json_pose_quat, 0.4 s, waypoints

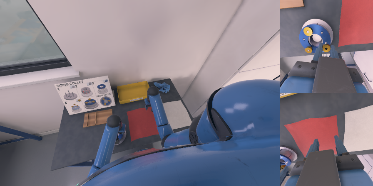R 430 -259 117, 0 1 -100, -15 -99 -1, 54. L 336 28 107, 0 0 -100, -44 -90 0, 27. Base. Camera 98 -28 876, 54 -22 -81, -38 -92 0
{"right": {"position": [0.430, -0.259, 0.117], "rotation": [0.003, -0.997, 0.076, -0.002], "gripper": 0.054}, "left": {"position": [0.336, 0.028, 0.107], "rotation": [0.000, -0.974, 0.225, -0.002], "gripper": 0.027}, "base": [0.000, 0.000, 0.000]}

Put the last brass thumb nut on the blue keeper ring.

{"right": {"position": [0.430, -0.260, 0.117], "rotation": [0.000, -0.997, 0.073, -0.004]}, "left": {"position": [0.336, 0.029, 0.099], "rotation": [0.001, -0.974, 0.226, -0.001], "gripper": 0.000}}
